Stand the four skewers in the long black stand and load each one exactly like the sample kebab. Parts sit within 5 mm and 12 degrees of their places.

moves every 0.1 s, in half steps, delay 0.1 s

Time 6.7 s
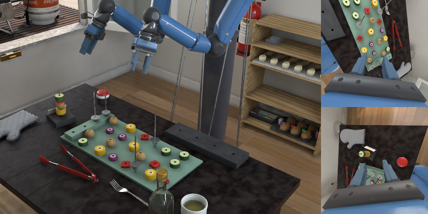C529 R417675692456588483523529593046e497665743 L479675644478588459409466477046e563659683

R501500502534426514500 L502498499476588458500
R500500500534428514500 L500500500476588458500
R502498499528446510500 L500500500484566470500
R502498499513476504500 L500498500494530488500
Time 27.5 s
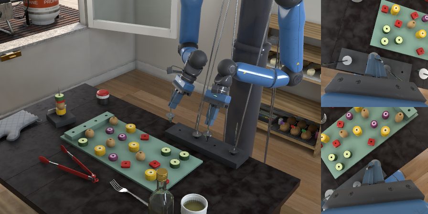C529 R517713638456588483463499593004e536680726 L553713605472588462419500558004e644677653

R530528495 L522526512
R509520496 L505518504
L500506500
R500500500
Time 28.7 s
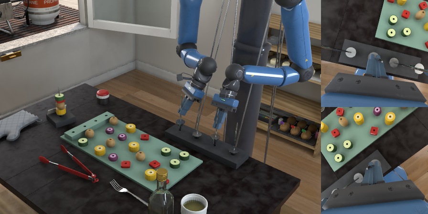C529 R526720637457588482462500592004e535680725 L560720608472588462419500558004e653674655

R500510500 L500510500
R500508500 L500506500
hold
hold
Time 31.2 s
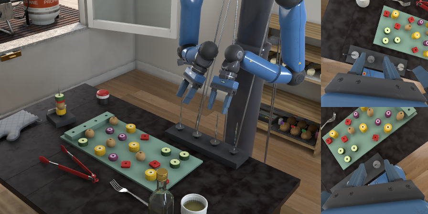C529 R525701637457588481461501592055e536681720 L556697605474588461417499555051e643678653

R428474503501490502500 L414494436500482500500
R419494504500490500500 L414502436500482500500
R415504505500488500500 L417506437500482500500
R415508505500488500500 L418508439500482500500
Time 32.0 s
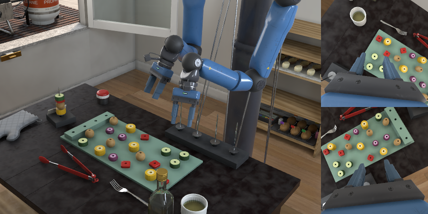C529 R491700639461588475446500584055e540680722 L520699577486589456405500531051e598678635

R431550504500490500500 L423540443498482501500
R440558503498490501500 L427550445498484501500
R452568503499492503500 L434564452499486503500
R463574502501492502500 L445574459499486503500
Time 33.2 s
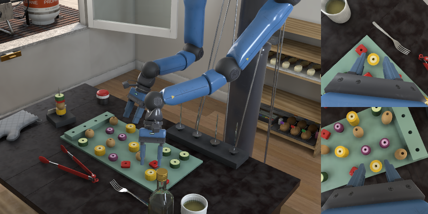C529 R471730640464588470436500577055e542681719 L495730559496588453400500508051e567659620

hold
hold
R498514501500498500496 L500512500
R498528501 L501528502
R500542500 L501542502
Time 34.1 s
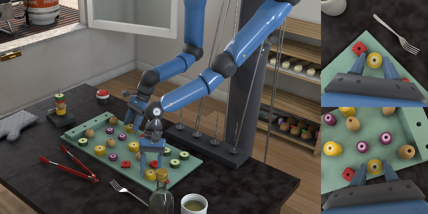C529 R471741640465589470435500576048e542681719 L495741558496588453400500508051e562654617

hold
hold
R500500500500500500496 L500498500500500500496
R500500500
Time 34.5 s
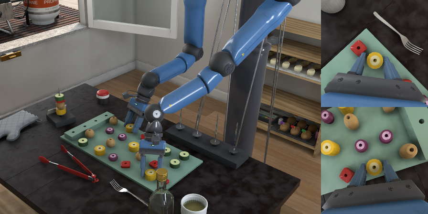C529 R471743640465588470435500576048e542681719 L495742559496588453400500508051e561653616

R500500500500500500496
hold
hold
L500500500500500500496
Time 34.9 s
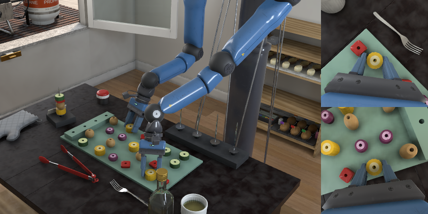C529 R471743640465588470435500576044e542681719 L495743558496588453400500508047e561652616

hold
L500500500500500500496
hold
hold
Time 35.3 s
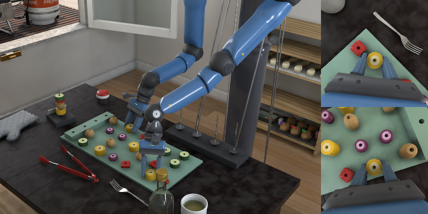C529 R471743640465588470435500576044e542681719 L495742558496588453400500508043e561652616

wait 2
R500480500 L501474502
R502460499 L501448502500502500500
R504444500 L506430506500504500500
R507434500 L514418510500504500500
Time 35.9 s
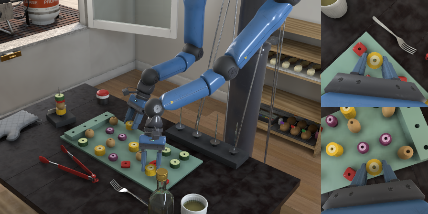C529 R471739640465589470435500576044e542681719 L495737559496588453400500509043e565657618

R512426500 L525412517500506500500
R516424499 L535412525500508500500
R522428498 L545420533499508498500
R531430497 L554428539499508498500
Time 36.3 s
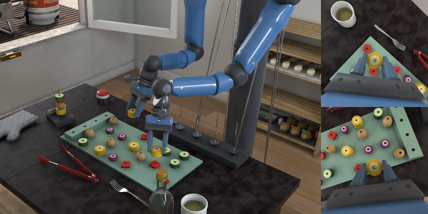C529 R474721640464588470435500576044e543680720 L501716563493588454401499514043e576667624

R541434497 L562440545500508500500
R547440496 L568450551502508499500
R556446495 L574458552501508497500
R562454496 L575464554499510498500
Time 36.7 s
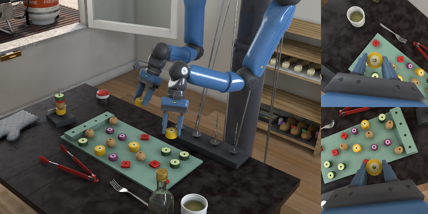C529 R483707639464588470435500576044e542680722 L515704574490588454402499521043e589674631

R566462496 L577472557499510498500
R571468495 L578480559500510500500
R574474493 L580484558502510499500
R575480495 L580488558501510497500
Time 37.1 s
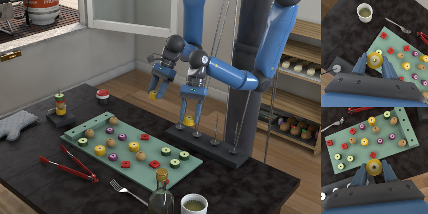C529 R498699638464588470435500576044e541680725 L532698586486588455404499529043e605679639

R577486494 L580492558499510498500
R577492494 L581494560500510500500
R575496495 L577498557500510500500
R571498495 L572500553500508500500
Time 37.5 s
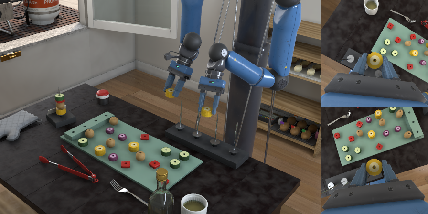C529 R515696637464588470435500576044e538680726 L550696599483588456407500536043e625681646

R552504495 L556506540502506499500
R528512496 L534514523502504499500
R511514498 L512514511
L502506503
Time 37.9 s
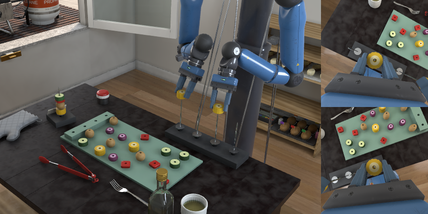C529 R525698636464588470435500576044e535680725 L560697607481588457408500540043e641678650

hold
L500500500
hold
hold
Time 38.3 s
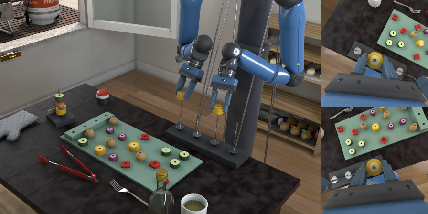C529 R525698636465589470435500576044e535680725 L560698607481588457408500540043e642678650

R501506502 L500506500
R499514503 L498514501
R498526501 L498526501
R500540500 L500538500
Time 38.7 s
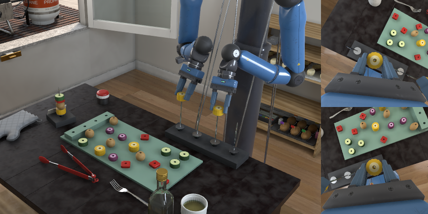C529 R525700636465588470435500576044e535680726 L560700607481588457408500540043e643678650

R501558502 L500558500
R501572502 L500574500
R501580502 L500580500
R500580500 L501580502
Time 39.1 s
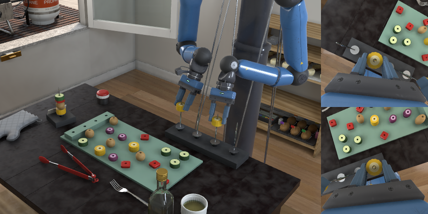C529 R525714636464588470435500576044e534679731 L560714607482588457408500540043e646677651

R500580500 L501582502
R501576502 L500576500
R501552502 L500554500
R500528500500500500511 L500528500500500500512
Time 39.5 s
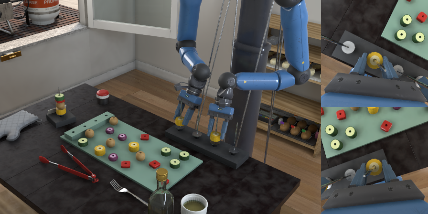C529 R525731636464588470435500576044e534679733 L560731607481588457408500540043e648676652

R500512500 L500510500
L500502500
hold
hold
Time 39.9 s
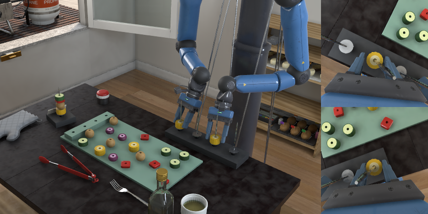C529 R525734636464588470435500576048e534679733 L560734607481588457408500540055e648676652

hold
R500494500500500500496 L500494500500500500496
R500476500 L500470500
R500456500 L500442500
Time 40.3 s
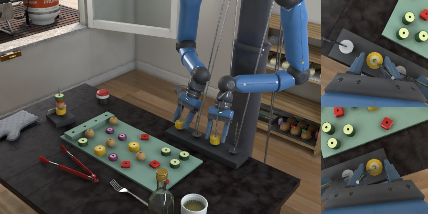C529 R525733636464588470435500576055e534679733 L560733607481588457408500540055e648676652

R492438495 L500416500
R480432491 L497402499500502500500
R457446485 L483400496
R438464478 L466406491500504500500
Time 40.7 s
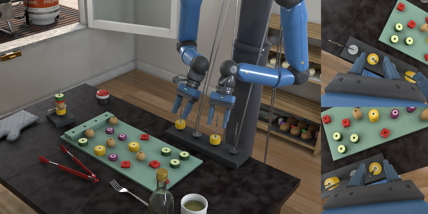C529 R522720635465588470435500576051e535679732 L559714607481588457409500541051e647677652

R428480473 L441424483500506500500
R422488472 L419446478
R422492471 L406466475499504498500
R423496473 L399482472499506498500
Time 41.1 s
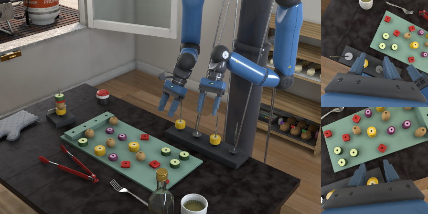C529 R508716630465589470435500576051e539680725 L548700604479588458410499543051e630680648

R423498473 L399492472500508500500
R425500472 L399498472501508502500
R425502472 L399502472501506502500
R425504472 L399506472498506501500
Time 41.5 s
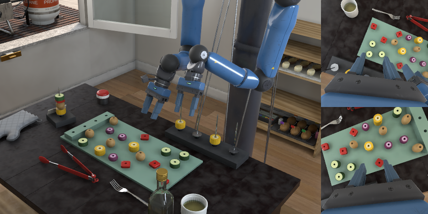C529 R491715624465589470435500576051e538681715 L525697598478589459412500548051e608680641

R425504472 L400514474498506501500
R425506472 L403524474501506502500
R425510472 L407538474501506502500
R426514474 L416552476498506501500
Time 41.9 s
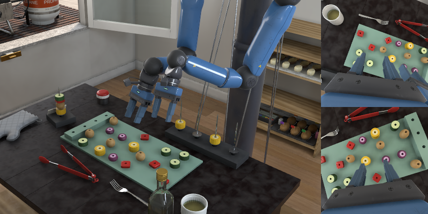C529 R472717617465589470435500576051e532680704 L501701591476589460415500552051e590675636

R429520474 L430570481498506501500
R433528477 L444582486
R442538480 L463588490501504502500
R456544483 L479586497501504502500
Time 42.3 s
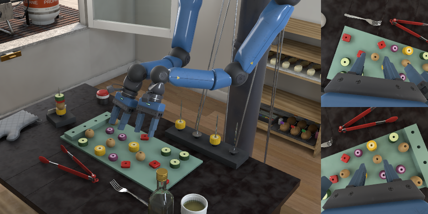C529 R457723611465589470435500576051e524678695 L486717587475588461416501555051e578670633

R476538492 L493568500
R492526498 L498544501499502503500
R500512500 L503522501
hold
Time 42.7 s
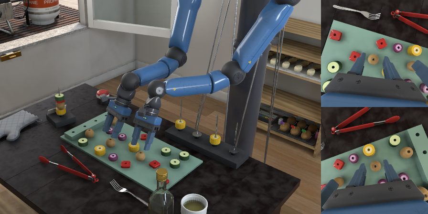C529 R452730609465589470435500576051e520677691 L484730586474588461418500557051e576668632

R500500500
hold
hold
hold
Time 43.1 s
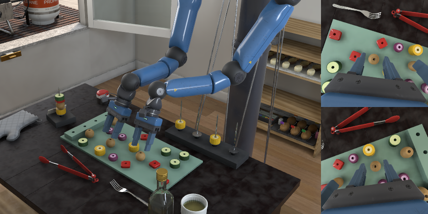C529 R452730609464588470435500576051e520677691 L484730586473588461418500557051e576668632

R500512500500500500496 L498512501500500500496
R500526500 L497528502
R500542500 L498542501
R500550500500500500496 L500550500
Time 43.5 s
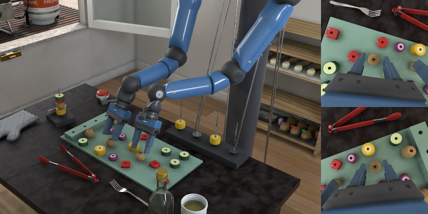C529 R452734609464588470435500576047e520676691 L484734586473588461418500557051e575668631

R502542499500500500496 L501542502500500500497
R503526501 L501526502
R501512502 L501512502
hold
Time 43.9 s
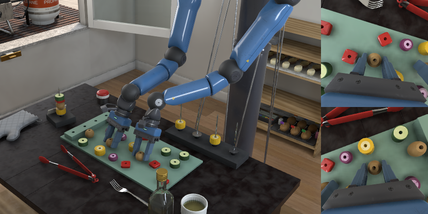C529 R452743609464589470435500576043e520676690 L484742586473588461418500557044e573666631

hold
R500498500500500500496 L500500500500500500496
hold
R500500500500500500496 L500500500500500500496
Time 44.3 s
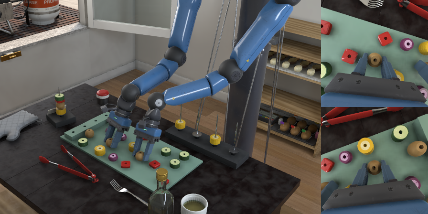C529 R452742609464589470435500576039e520676690 L484743587473588461418500557040e572666631

L500498500
R501500502500500500496 L500498500500500500496
hold
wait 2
R502470499 L502470499
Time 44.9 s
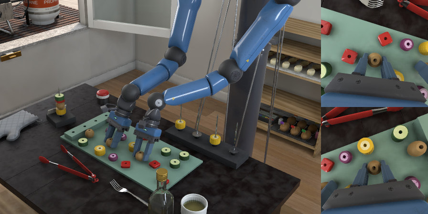C529 R452742609464588470435500576038e520676690 L484743586474588461418500557039e572666631

R504438500 L504436500
R512412504 L515414505
R524400508 L524402508
R539400513 L538400511
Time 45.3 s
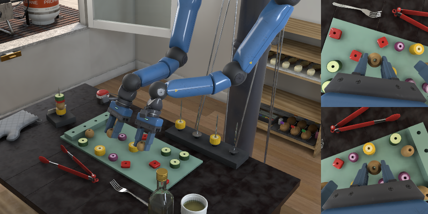C529 R453728610464588470435500576038e521677692 L486728587473588461418500557039e577669632

R553410520500500500500 L555408515
R566422524 L571422518
R577432527 L581432522
R586444530 L589444524
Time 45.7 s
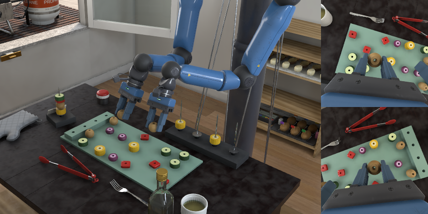C529 R466709614464588470435500576038e527679697 L499709591473588461418500557039e588674635

R593454533 L594456525
R596464535 L600466526
R599470536 L603472527
R602478537 L604478528
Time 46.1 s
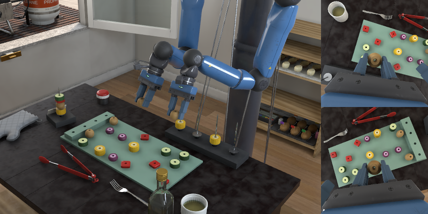C529 R486700622464588470435500576038e534681706 L520699596473588461418500557039e603679640

R602484537 L604484528500498500500
R602490537 L605490527
R602494537 L605494527501498497500
R595498534 L600498526
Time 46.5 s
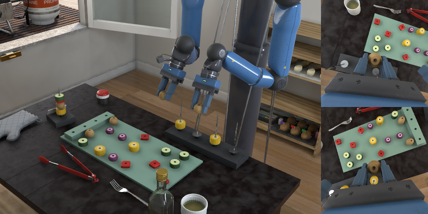C529 R508696630464588470435500576038e538681717 L543696603473588461417499556039e624681646

R586502530 L588502522
R562510522 L560510516
R534514512 L534516509
R512512504 L514512503
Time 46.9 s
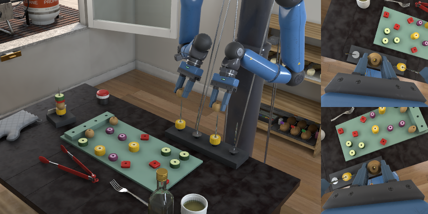C529 R524697636464588470435500576038e536680724 L559697607474588461417500556039e642678652

hold
hold
hold
hold
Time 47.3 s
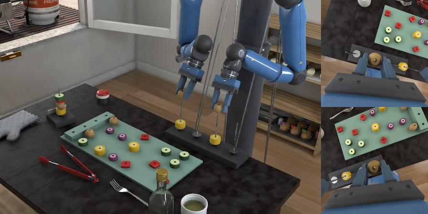C529 R525698636464588470435500576038e535680725 L560698607474588461417500556039e645677653

R502506499 L501506502
R500514500 L499514503
R498526501 L498526501
R498540501 L500540500
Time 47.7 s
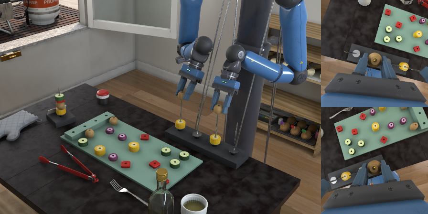C529 R525700636464588470435500576038e535680726 L560700607474588461417500556039e646677653

R500564500 L500564500
R502584499 L500584500
R501592502 L501594502
R501590502 L501590502
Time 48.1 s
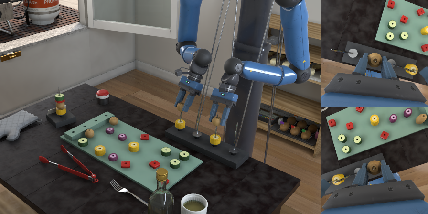C529 R525716636464588470435499576038e534679730 L560716607474589461417500556039e649676654

R501562502 L500562500
R501532502500500500512 L500532500500500500511
R500512500 L501512502
hold
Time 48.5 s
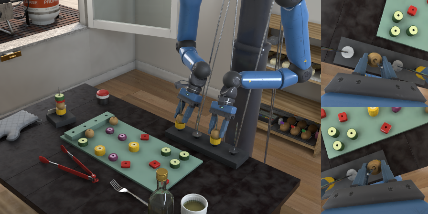C529 R525727636464588470435500576038e534679733 L560727607474588461417500556039e651675655

hold
hold
hold
hold
hold
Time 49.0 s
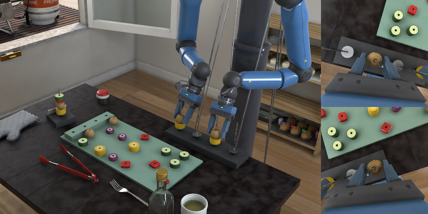C529 R525728636464588470435500576050e534679733 L560728608474588461417500556050e651675654

R500478500500500500497 L500470500500500500497
R497454499500502500500 L499436498
R485442495500512500500 L499412498
R471440492500520500500 L492402495
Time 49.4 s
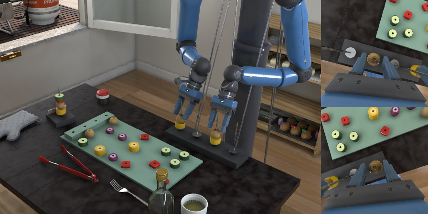C529 R525723636464588470436500577050e534679732 L560721607474588461417500556048e651675654

R456454488500524500500 L465412482500504500500
R444472484500526500500 L436434467500506500500
R439486482500528500500 L414462458500508500500
R438496481500528500500 L403484453500510500500
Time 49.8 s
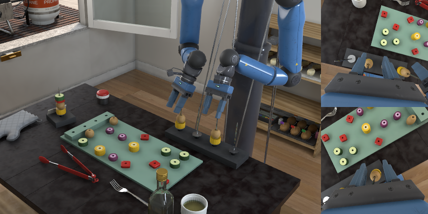C529 R514712633459588477452500588047e537680725 L550701603473588462419500558047e639679651

R439502482501528502500 L402498451500510500500
R441506483501526502500 L403504453500508500500
R443510485500526500500 L403510453498508501500
R443518485498528501500 L404518455498510501500
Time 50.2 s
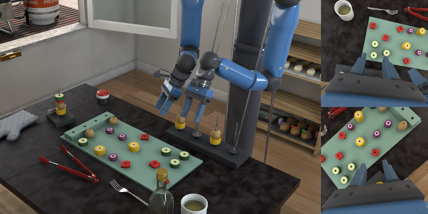C529 R501713629455589487471500596047e537681715 L529701592471589464423500564047e616681643

R445530485498526501500 L407530455501510502500
R451542486500526500500 L410542456501508502500
R463552490501524502500 L420558461498508501500
R477556494501518502500 L432570468498508501500
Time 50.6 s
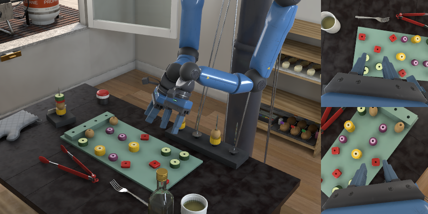C529 R489721626454589496492500600047e535681706 L508709582468589466428500569047e599678635

R489546498500512500500 L452580476501506502500
R498530501500508500500 L470582486501506502500
R501512502498504501500 L485568495
L496546500498502501500
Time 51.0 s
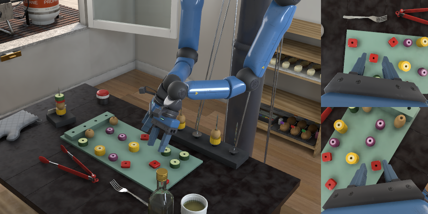C529 R487730625453588501501499600047e534680702 L498726577467589468431500572047e591675630

L501522502
R500500500 L501508502
hold
hold
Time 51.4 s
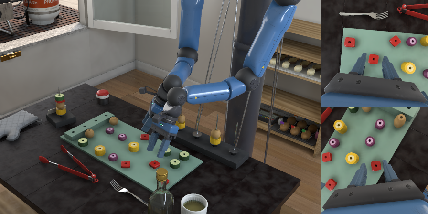C529 R487730625453588500501500600047e534680703 L498730577466588468431500573047e590674630

hold
R500512500500500500496 L501512502500500500496
R498528501 L500528504
R498542501 L499544503
R498550501 L500550500
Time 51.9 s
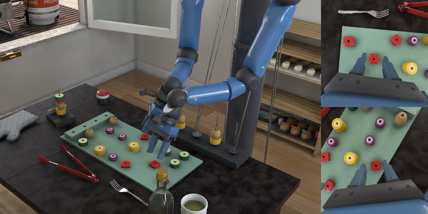C529 R487733625453588500501500600047e534680703 L498733577466588468431500573047e590674630

R500542500 L500542500
R500526500 L501528502
R501512502 L501512502
hold
